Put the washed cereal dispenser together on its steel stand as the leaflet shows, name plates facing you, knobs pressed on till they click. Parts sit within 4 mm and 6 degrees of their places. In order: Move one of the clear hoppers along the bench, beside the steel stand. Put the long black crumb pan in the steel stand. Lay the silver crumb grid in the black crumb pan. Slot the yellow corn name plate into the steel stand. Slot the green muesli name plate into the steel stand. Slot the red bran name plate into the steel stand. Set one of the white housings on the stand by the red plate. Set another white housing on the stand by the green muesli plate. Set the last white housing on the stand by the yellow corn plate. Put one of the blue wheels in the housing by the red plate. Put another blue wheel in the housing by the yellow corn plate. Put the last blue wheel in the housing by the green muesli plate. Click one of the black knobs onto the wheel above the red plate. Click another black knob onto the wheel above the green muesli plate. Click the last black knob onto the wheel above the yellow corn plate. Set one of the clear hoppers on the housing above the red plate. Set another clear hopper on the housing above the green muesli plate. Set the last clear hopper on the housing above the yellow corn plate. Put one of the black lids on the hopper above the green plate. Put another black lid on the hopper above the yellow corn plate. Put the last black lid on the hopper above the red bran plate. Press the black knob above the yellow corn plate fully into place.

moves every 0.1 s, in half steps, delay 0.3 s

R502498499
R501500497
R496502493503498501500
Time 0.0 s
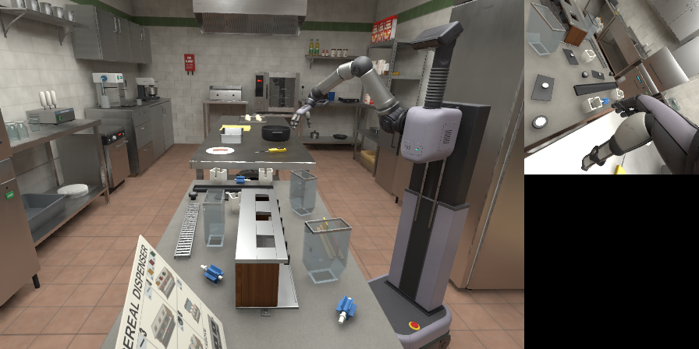C519 R551569638500600500410500456080t513490603i518589604m503590605r489590602e608494595

R486508485505494501500e499500498
R475514473511488503500e501500497
R464520459516482504500e502498496
R453524444522478506500e502498492
R442526430527472510500e503496489
R433526414531466514500e502496487
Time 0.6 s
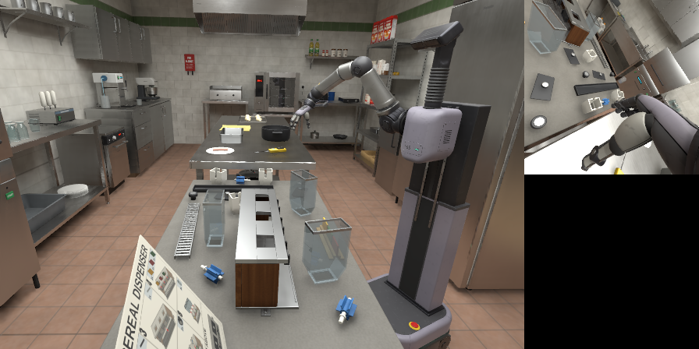C519 R550570637500600502411500455080t513490603i518589604m503590605r489590602e607494595

R425524396535462516500e503496485
R421518377540456521500e504494484
R417508356546452526500e507494480
R418494337548450534500e510492478
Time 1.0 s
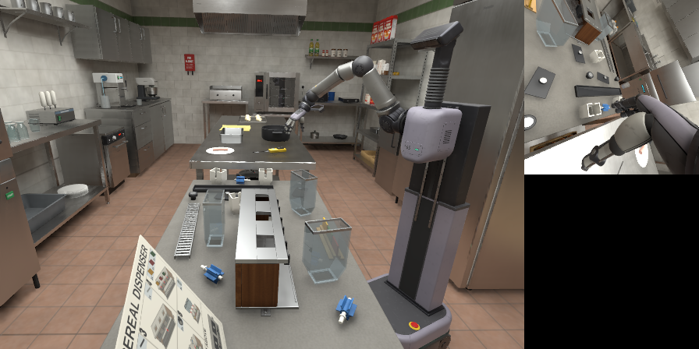C519 R542574630496599513417504444080t513490603i518589604m503590605r489590602e608494593

R423478318549448541500e512490477
R433458300551446547500e514490476
R446438283549446552500e516488476
R461420279543456558500
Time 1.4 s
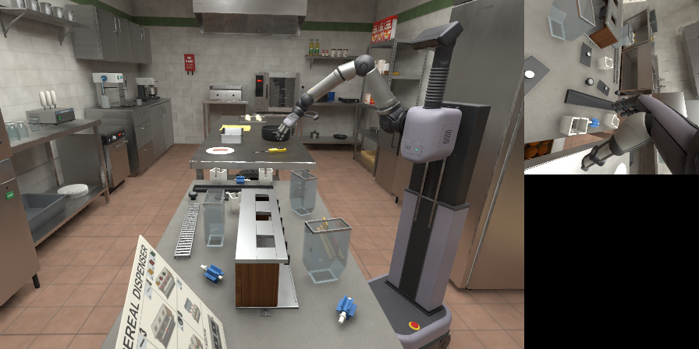C519 R529577611480593531432510427080t513490603i518589604m503590605r489590602e609493590

R474410302525480557500
R488408342503510552500e502500511
R504412384484534544500e495504526
R515412419470550532500e489508537
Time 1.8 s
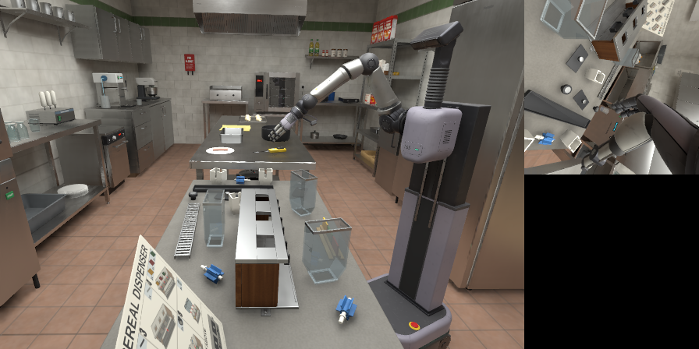C519 R516569576444570545454518413080t513490603i518589604m503590605r489590602e611491585

R518404452451566520500e485510546
R518392483426582504500e483514559
R522390510406590490500e482520568
R530400527400588476500e484522572
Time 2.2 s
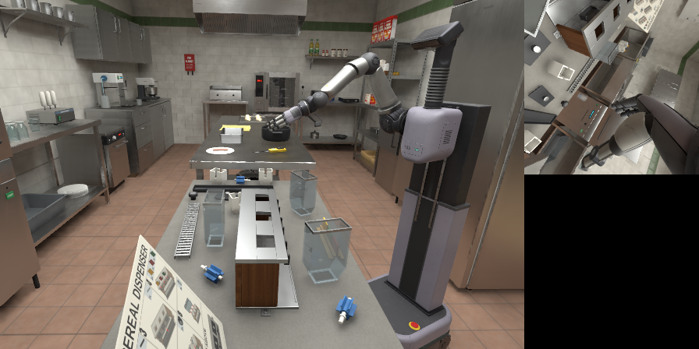C519 R514555554433554550442503419080t513490603i518589604m503590605r489590602e611491586

R543414533403578465500e488524570
R550428529413566459500e490524562
R554440521423552457500e492522553
R551450516437538460500e493520544
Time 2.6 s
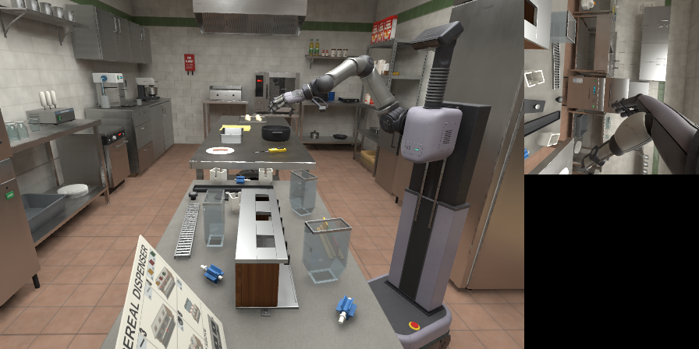C519 R517541553453573549416478451080t513490603i518589604m503590605r489590602e608494596

R547460512452526466500e495516535
R536468509466518474500e496512525
R524480505478510483500
R514488501
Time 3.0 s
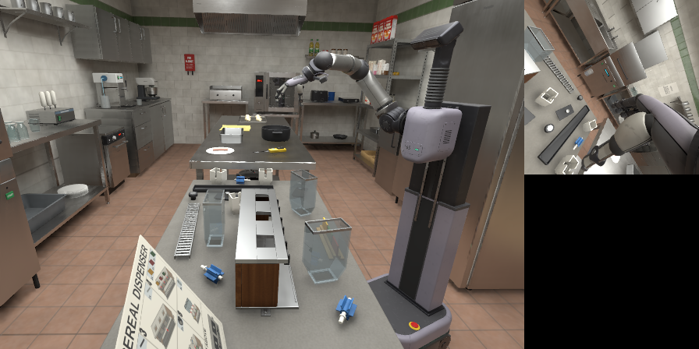C519 R526529556487598515401488497080t513490603i518589604m503590605r489590602e607497605

hold
hold
hold
hold
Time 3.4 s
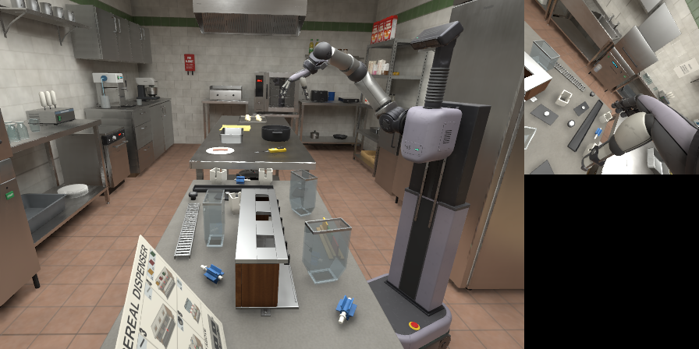C519 R531526557500600500400500506080t513490603i518589604m503590605r489590602e607499609

hold
hold
R502498496
hold
hold
R503498498
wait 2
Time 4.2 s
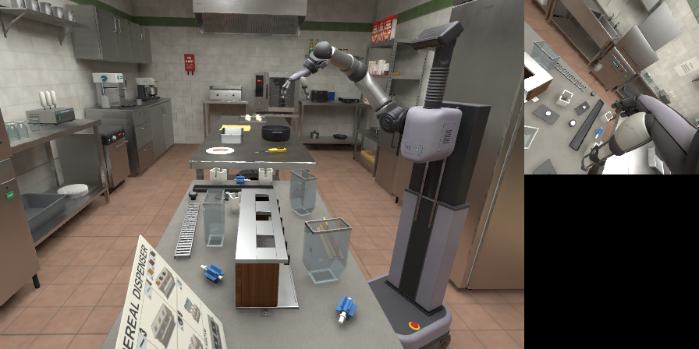C519 R531525557500600500400500506080t513490603i518589604m503590605r489590602e607499609

B501501500
B505504499
B513508498
B523514498
B531520497
B539525496
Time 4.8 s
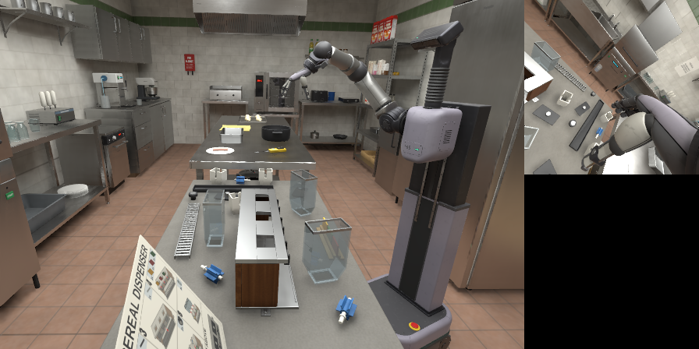C519 R531525557500600500400500506080t513490603i518589604m503590605r489590602e606499608

B545529495
B551532494
B555535493
B559537493
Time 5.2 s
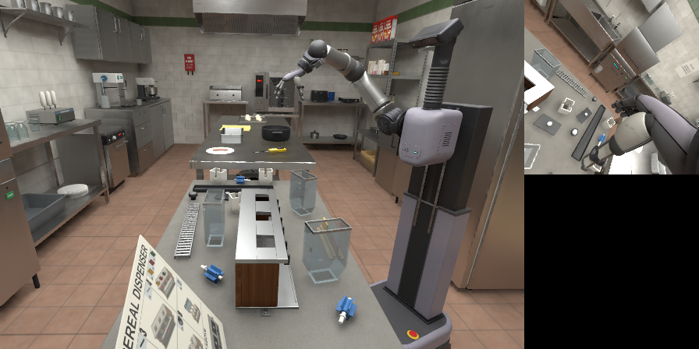C519 R524525546500600500400500507080t513490603i518589604m503590605r489590602e600499597

B561539493
B561539493
B560538493
B558537494
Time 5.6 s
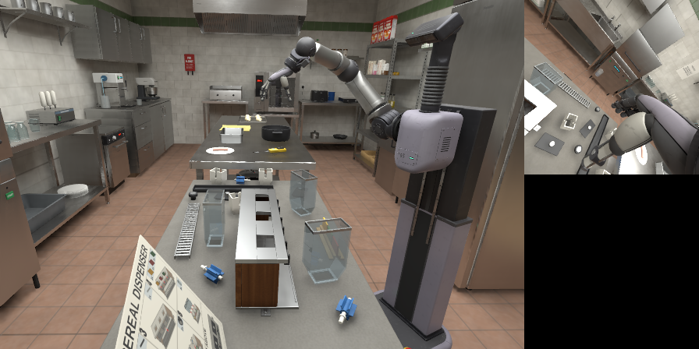C519 R508525524500600500400500509080t513490603i518589604m503590605r489590602e587499576

B555535494
B550532494
B544528495
B537524496
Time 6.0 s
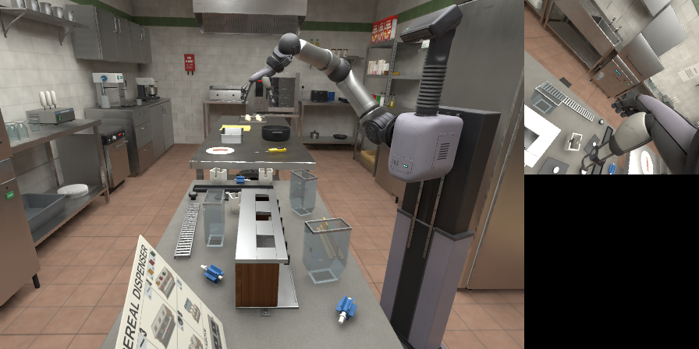C519 R492525502500600500401500511080t513490603i518589604m503590605r489590602e572499553

B530519497
B521513497
B512508498
hold
